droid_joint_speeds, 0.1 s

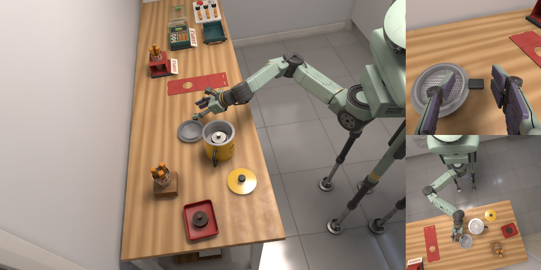R joints 52 98 -73 106 -127 82 65, 885 -29 73, 80 -16 -58, -20 -98 0, 61. Torso joints 522. Base. Camera 688 785 976, 14 -59 -79, -99 -8 -12

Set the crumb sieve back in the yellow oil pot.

[-0.04, -0.07, -0.10, -0.12, -0.10, -0.11, -0.03, 0.50, 0.000, 0.000, 0.000, 0.00]
